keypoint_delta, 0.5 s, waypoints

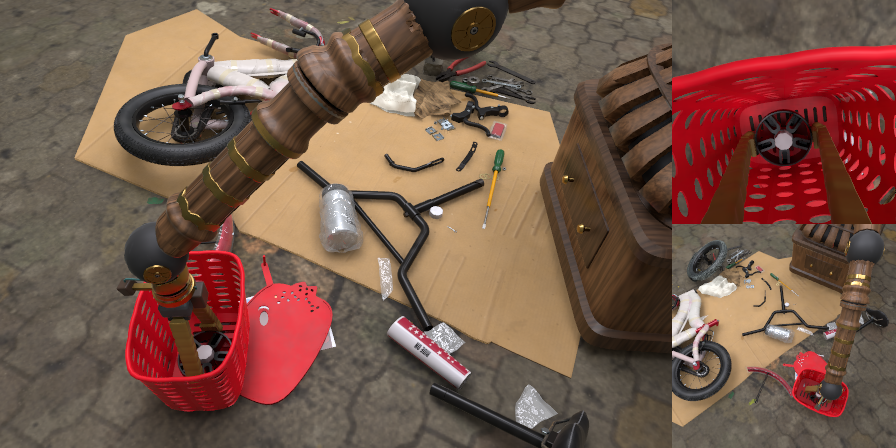R -239 991 552, 8 100 0, -1 0 100, 112. Camera 1033, 1 74 67, 100 -1 0

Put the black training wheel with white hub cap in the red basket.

R500509500500500516500500484
